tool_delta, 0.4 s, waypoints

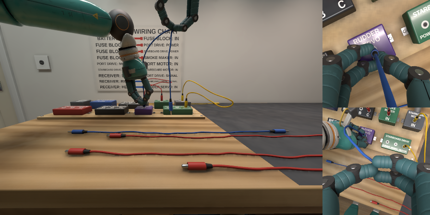R 32 -144 341, -22 91 36, 94 10 33, 0, tips 0 -7 130, 12 3 131, -12 3 131. L -68 65 403, 19 95 26, 88 -5 -48, 0, tips 0 7 144, 12 -11 146, -12 2 142. Base. Head 0 13. Camera 125, 0 22 98, 100 0 0

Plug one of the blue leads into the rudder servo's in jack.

R501500500t500505497i500496498m500496498 L496499508500498500500t500481490i500525487m500509495 B500500500
